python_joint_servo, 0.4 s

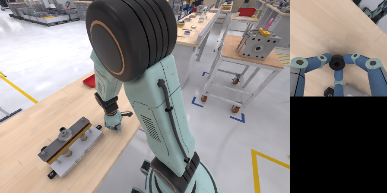R joints 19 6 134 7 31 -115, 295 -105 882, 0 0 -100, -1 100 0, 25, tips 0 -23 146, 16 9 145, -17 10 145. Torso joints 216. Base. Head -66 45. Camera 9 135 1467, 29 -65 -70, -92 -40 0
arm.servo_j([0.326, 0.100, 2.331, 0.114, 0.544, -2.004])
arm.gripper.move(0.025)
arm.move_thumb(0.000, -0.023, 0.146)
arm.move_index(0.016, 0.009, 0.145)
arm.move_middle(-0.017, 0.010, 0.145)
torso.move(0.216)
base.move(0.000, 0.000, 0.000)
head.move(-1.156, 0.777)

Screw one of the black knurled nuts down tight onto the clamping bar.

arm.servo_j([0.322, -0.072, 2.230, 0.081, 0.816, -2.339])
arm.gripper.move(0.010)
arm.move_thumb(0.000, -0.014, 0.142)
arm.move_index(0.006, 0.004, 0.140)
arm.move_middle(-0.006, 0.003, 0.140)
